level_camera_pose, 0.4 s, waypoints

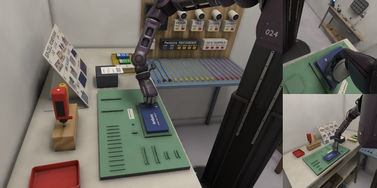R 78 553 766, 3 100 4, 51 2 -86, 0, tips 15 34 91, 16 43 92, 6 36 62, -8 34 55, -18 33 50. Base. Camera 603, 4 55 83, 100 -7 0
R520638441503600504551502414000t500500500i500500500m500500500r500500500l500500500 B500500500

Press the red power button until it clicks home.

R520643442t502511493i502489492m500500496r500500497l500500497
